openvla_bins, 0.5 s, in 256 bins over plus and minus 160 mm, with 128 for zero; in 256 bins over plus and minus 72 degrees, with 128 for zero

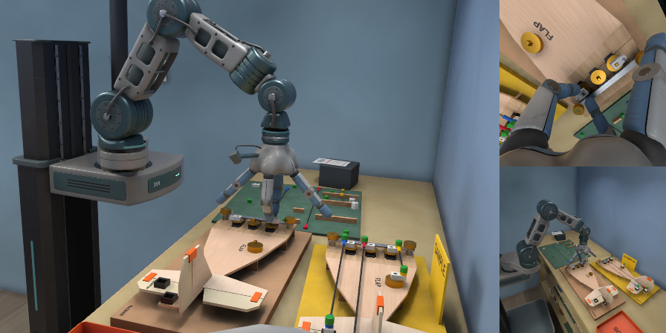R 50 102 1110, -4 97 24, 29 -22 93, 18, tips 0 -19 158, 123 0 139, 0 19 158, -123 0 139. Base. Camera 1254, 4 -97 -24

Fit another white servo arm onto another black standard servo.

128 125 129 128 128 128 14 128 132 128 128 128 128 128 124 128 128 128 128 128 128 128
